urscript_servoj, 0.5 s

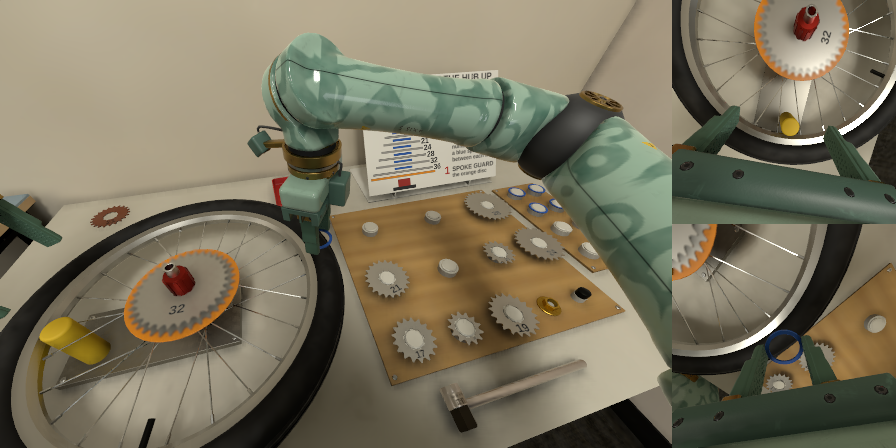R joints 111 23 -82 102 141 -123 63, 479 -61 161, 0 0 -100, 87 -50 0, 43. L joints 138 68 -111 108 151 -104 -18, 475 305 196, 1 -30 -95, -100 -2 0, 102. Torso joints 209. Base. Head -14 43. Camera 205 -20 441, 71 -18 -68, -25 -97 0
servoj([1.9385, 0.3996, -1.4303, 1.7886, 2.4593, -2.1411, 1.1026]) # right
rq_move(156) # right
servoj([2.4136, 1.1870, -1.9291, 1.8762, 2.6340, -1.8127, -0.3068]) # left
rq_move(17) # left
set_torso([0.209])
set_base([0.000, 0.000, 0.0000])
set_head([-0.2482, 0.7507])

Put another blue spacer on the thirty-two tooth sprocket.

servoj([2.0221, -0.0830, -1.4382, 1.3367, 2.4748, -2.1281, 1.1334]) # right
rq_move(179) # right
servoj([2.4183, 1.1881, -1.9277, 1.8762, 2.6386, -1.8167, -0.3045]) # left
set_torso([0.208])
set_base([0.000, 0.000, 0.0001])
